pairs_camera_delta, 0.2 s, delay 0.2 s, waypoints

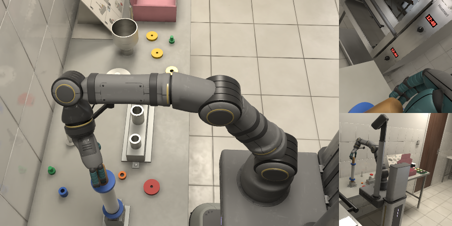R -166 134 944, 0 54 84, 27 81 -52, 40, tips 12 13 105, 18 65 106, 3 65 105. Base. Camera 1214, 0 -54 -84

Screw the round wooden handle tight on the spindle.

position x=+1 y=+0 z=+1 rotation rx=-0.3 ry=-10.1 rz=-16.2 grip=+1 thumb thumb_x=+0 thumb_y=+0 thumb_z=+0 index index_x=+0 index_y=+0 index_z=+0 middle middle_x=+0 middle_y=+0 middle_z=+0 | base forward=+0 left=+0 turn_left=+0.0
